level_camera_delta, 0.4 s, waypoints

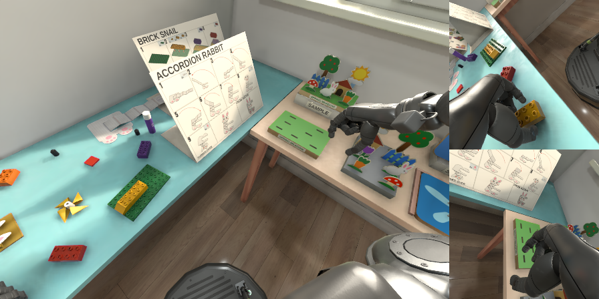R 315 333 302, 0 100 0, -39 0 92, 28, tips 15 17 124, 15 76 125, 6 44 74, -10 40 66, -21 39 60. L -411 506 -30, 0 100 0, -72 0 -69, 28, tips 15 -17 124, 15 -77 125, 6 -44 74, -10 -40 66, -21 -39 60. Base. Camera 1267, 5 78 62, 100 -6 0

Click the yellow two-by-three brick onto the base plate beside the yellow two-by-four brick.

R500500500t500500500i500501500m500500500r500500500l500500500 L500500500500500500493t500496500i500505500m500500500r500500500l500500500 B500500500
